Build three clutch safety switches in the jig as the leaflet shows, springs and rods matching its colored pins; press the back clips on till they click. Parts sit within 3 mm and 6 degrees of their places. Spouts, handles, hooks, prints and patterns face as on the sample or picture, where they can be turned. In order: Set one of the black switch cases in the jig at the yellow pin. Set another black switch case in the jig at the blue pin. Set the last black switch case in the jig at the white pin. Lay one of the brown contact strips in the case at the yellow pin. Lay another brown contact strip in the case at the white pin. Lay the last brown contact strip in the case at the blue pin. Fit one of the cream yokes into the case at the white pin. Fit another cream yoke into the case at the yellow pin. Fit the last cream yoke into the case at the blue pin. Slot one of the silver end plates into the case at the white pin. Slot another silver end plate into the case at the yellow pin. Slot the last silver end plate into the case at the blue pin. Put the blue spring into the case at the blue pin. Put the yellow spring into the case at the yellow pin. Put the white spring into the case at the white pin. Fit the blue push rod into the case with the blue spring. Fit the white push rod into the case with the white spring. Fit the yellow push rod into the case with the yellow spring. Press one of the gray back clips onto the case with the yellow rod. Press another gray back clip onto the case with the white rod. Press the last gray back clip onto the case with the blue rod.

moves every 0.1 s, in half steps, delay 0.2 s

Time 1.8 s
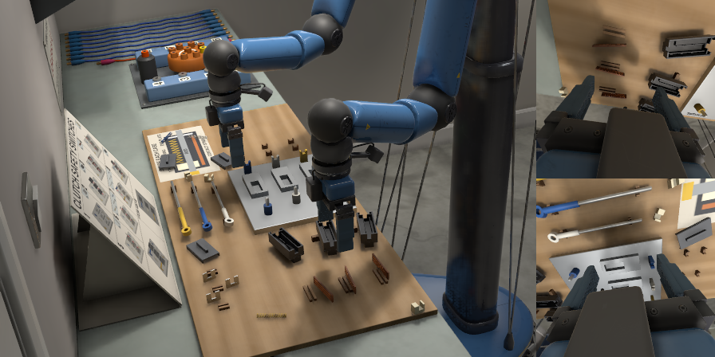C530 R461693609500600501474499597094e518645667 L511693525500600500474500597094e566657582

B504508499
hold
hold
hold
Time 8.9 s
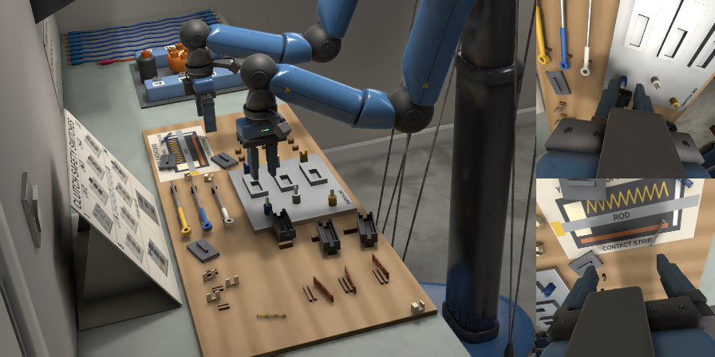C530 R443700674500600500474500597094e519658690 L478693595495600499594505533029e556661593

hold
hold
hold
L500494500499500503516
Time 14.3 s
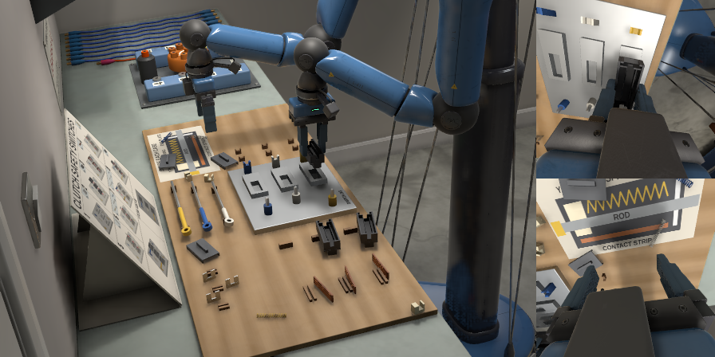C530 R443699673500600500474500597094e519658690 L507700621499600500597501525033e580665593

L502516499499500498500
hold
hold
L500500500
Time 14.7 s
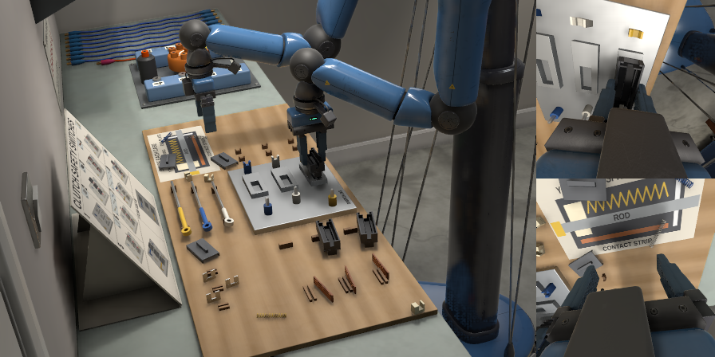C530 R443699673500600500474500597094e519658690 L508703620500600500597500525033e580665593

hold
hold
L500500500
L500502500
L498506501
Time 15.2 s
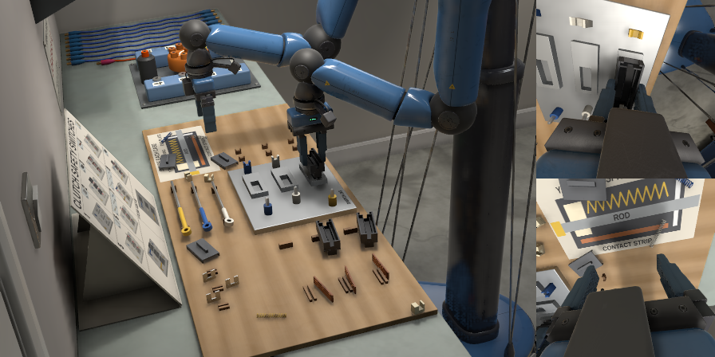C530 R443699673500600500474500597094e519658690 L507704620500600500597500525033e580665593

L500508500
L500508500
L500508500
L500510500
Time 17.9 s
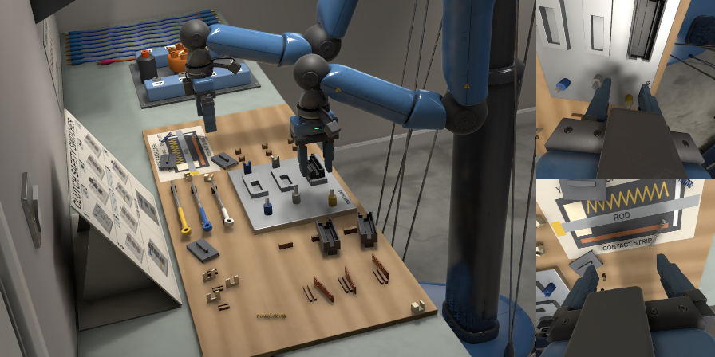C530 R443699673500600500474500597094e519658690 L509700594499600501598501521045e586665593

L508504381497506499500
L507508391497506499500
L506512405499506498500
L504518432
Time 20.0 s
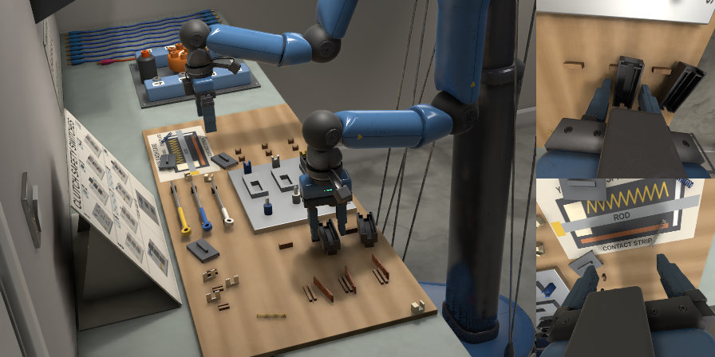C530 R443699673500600500474500597094e519658690 L511711555500600500599500513045e581665593

L500500500500500500500
hold
hold
hold
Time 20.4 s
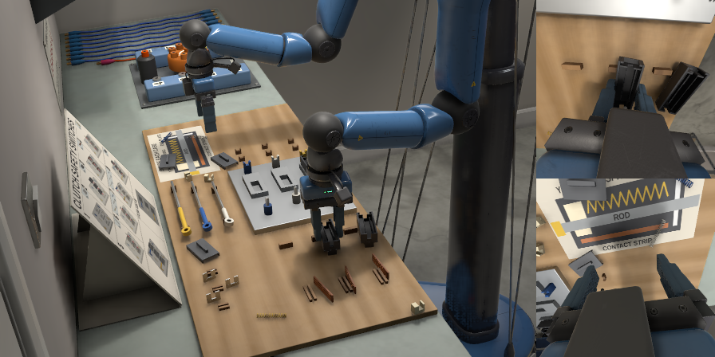C530 R443699673500600500474500597094e519658690 L511711555500600500599500513033e581665593

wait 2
L500496500
L500490500
L500482500
L500468500
L499454503
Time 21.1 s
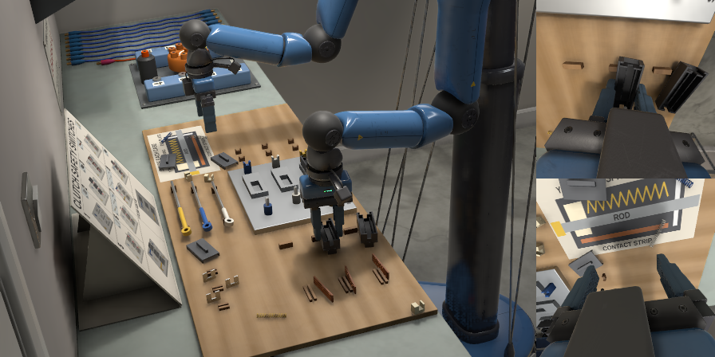C530 R443699673500600500474500597094e519658690 L511709555500600500599500513033e581665593

L492448514498500504500
L482452529498498508500
L466466553498496508500
L449478575499494505500
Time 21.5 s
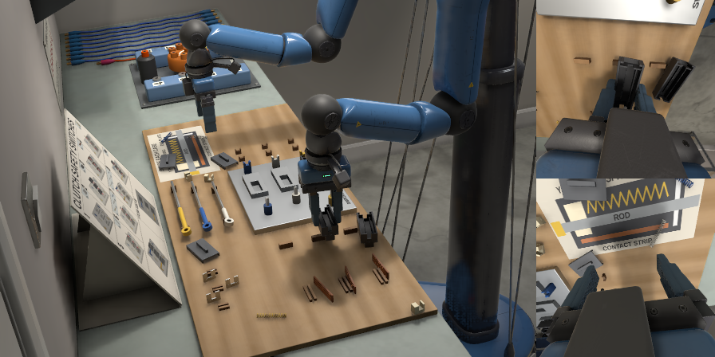C530 R443699673500600500474500597094e519658690 L509698559497600498599504513033e580665592

L436490592502494503500
L429498603505494501500
L427500607504494500500
L427500607503492498500
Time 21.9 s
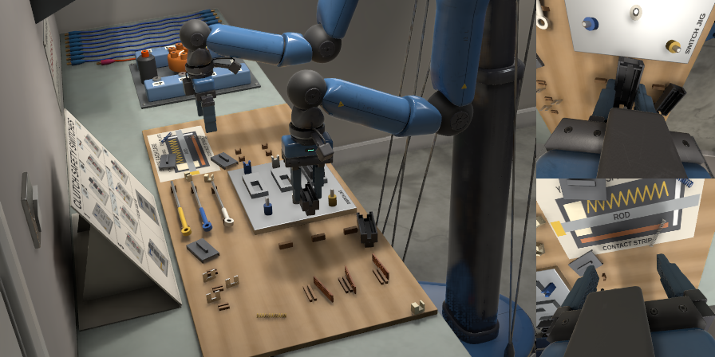C530 R443699673500600500474500597094e519658690 L498696575494600498598506517033e573664591

L428500609504492495500
L430502605503494493500
L440510587501494495500
L454518567501496497500
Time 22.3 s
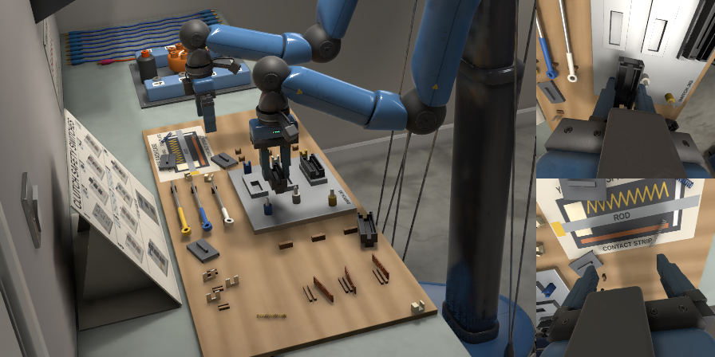C530 R443699673500600500474500597094e519658690 L482696599498600500597503523033e557662595

L472526543502498499500
L486530520
L496524505
L500514500
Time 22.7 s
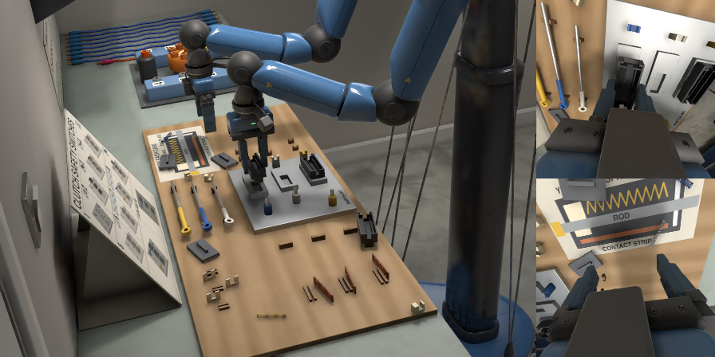C530 R443700674500600500474500597094e519658690 L474701612500600500597500525033e551659598

L500508500
L500502500
hold
hold
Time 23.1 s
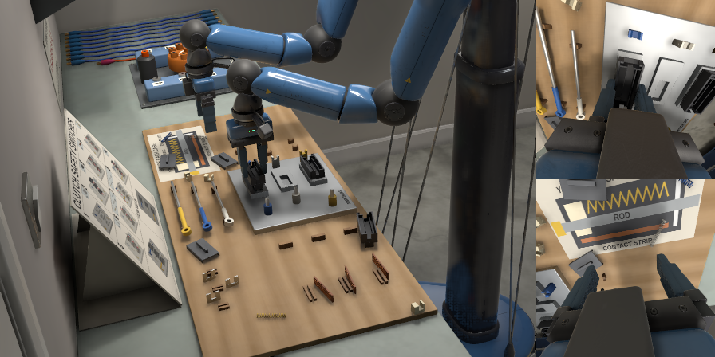C530 R443699673500600500474500597094e519658690 L473704612500600500597500525033e551660598

hold
L500500500
L500504500498498501500
L500506500
L502508499
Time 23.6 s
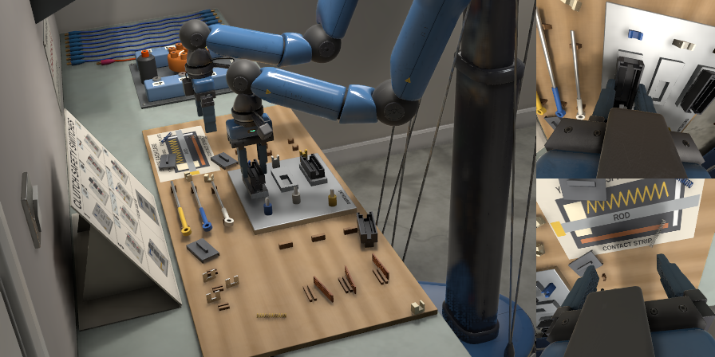C530 R443699673500600500474500597094e519658690 L473704612500600500597500525033e551660598

L501508497
L499508498
L500508500
L500508500
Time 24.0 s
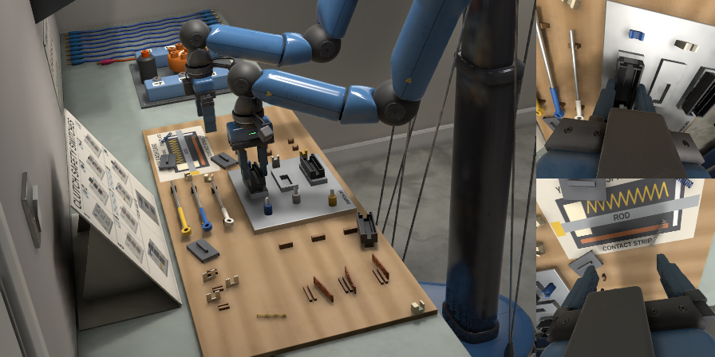C530 R443699673500600500474500597094e519658690 L473706612499600500597501526033e551660598

L500506500
L500504500
hold
hold
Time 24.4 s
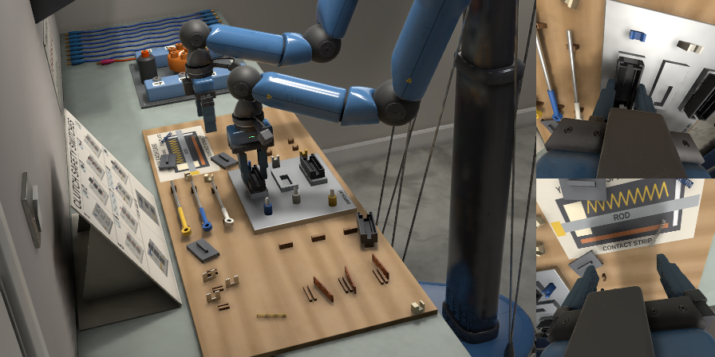C530 R443699673500600500474500597094e519658690 L473707612500600499597501526033e552660598

L500500500
hold
L500500500500500500510
L500500500500500500507
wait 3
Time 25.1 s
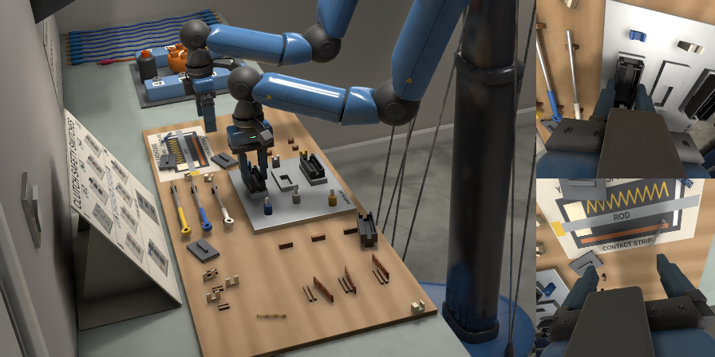C530 R443699673500600500474500597094e519658690 L473707612500600499597501526040e551660598

hold
L502496499
L502490499
L502486499
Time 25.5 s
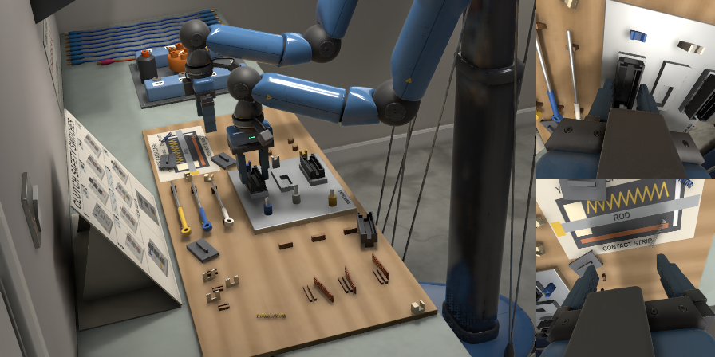C530 R443699673500600500474500597094e519658690 L473707612500600499597501526040e552660598

L509476495500502500500
L517468485500504500505
L535472469500504500500
L555480451500506500500
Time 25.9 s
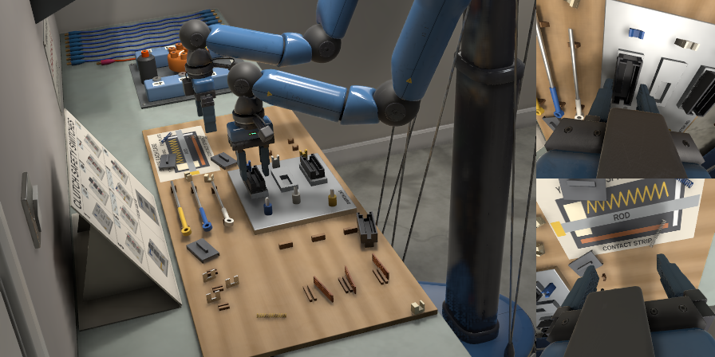C530 R443700673500600500474500597094e519658690 L475702610499600499597501524040e553660597

L573490435500510500500
L586498425499510498500
L590502420500510500500
L588502422500512500500
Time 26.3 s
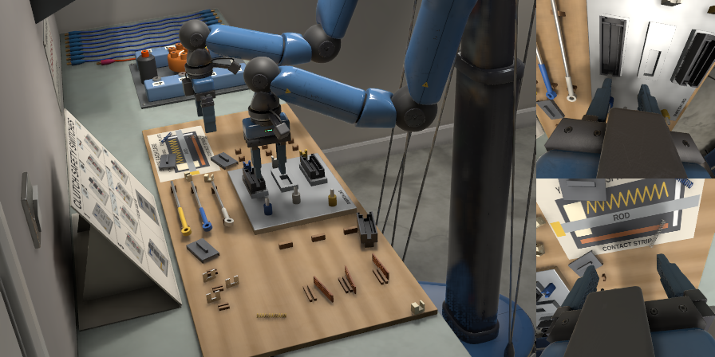C530 R443700673500600500474500597094e519658690 L488700599499600500598501519045e567664593

L588502422500512500500
L588502422499512498500
L588502422499512498500
L588504422499510498500
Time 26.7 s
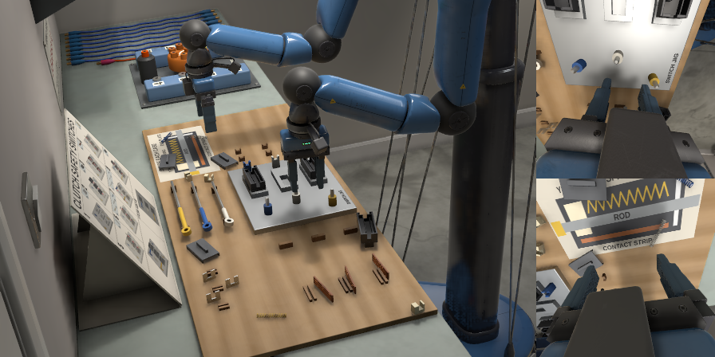C530 R443699673500600500474500597094e519658690 L508700581499600500599501511045e586665594

L581508428499510498500
L568512438499508498500
L548518455497506499500
L528522474497504499500
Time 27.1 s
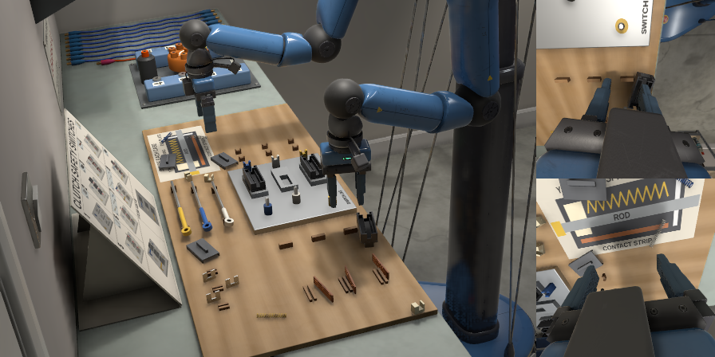C530 R443699673500600500474500597094e519658690 L526701565499600501600501503045e595663601

L513520487
L502516496
hold
hold
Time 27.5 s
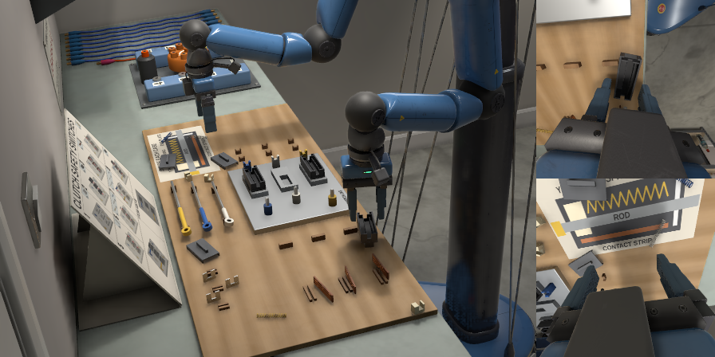C530 R443699673500600500474500597094e519658690 L531705560500600500600500501045e597663603

hold
L500502500
L500506500
L500510500
L500514500
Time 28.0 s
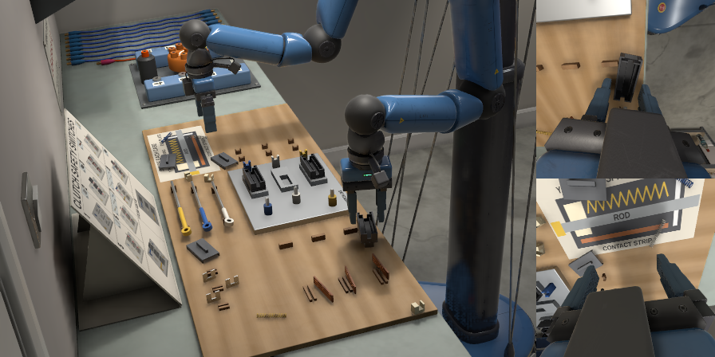C530 R443699673500600500474500597094e519658690 L531706560500600500600500501045e597663603

L500516500
L500516500
L502512499
L500508500500500500484
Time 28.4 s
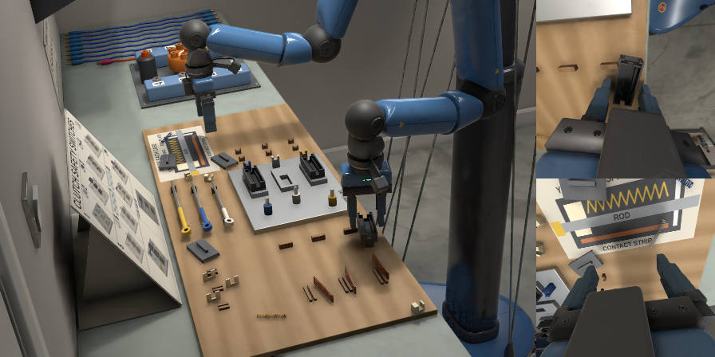C530 R443699673500600500474500597094e519658690 L531709560500600500600500501045e597662604

hold
L500500500
hold
hold
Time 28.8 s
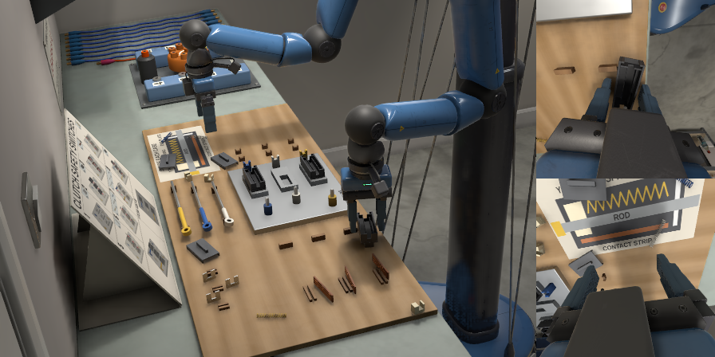C530 R443699673500600500474500597094e519658690 L531711560500600500600500501045e597662604

hold
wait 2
L500496500
L500490500
L500482500
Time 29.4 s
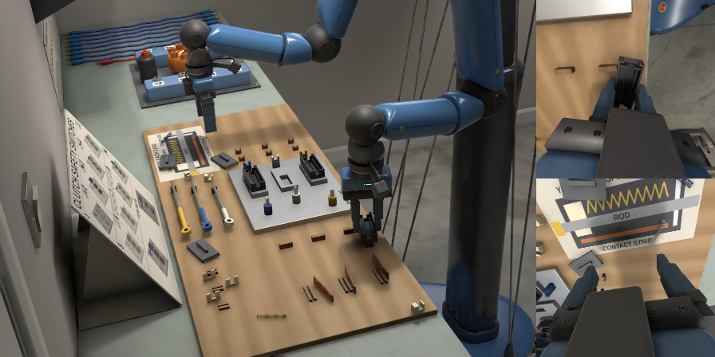C530 R443699673500600500474500597094e519658690 L531711560500600500600500501033e597662604

L500468500
L499456503
L491450512498498501500
L480452528499496503500
